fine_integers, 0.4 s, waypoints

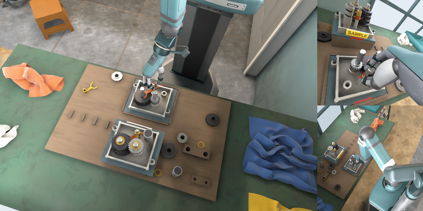R 469 -70 117, 12 22 -97, 85 -53 -1, 18, tips 15 31 124, 24 63 126, 6 64 126. Base. Camera 864 81 858, -38 -13 -92, -38 93 3
46917,-7018,11699,-26190,-14498,-3228,1767,1537,3064,12402,2361,6284,12610,576,6380,12622,0,0,0

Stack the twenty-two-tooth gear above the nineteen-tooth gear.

49924,-3992,18308,-25622,-16426,-3637,1940,1537,2965,12402,2359,6377,12558,576,6439,12511,1,0,-4
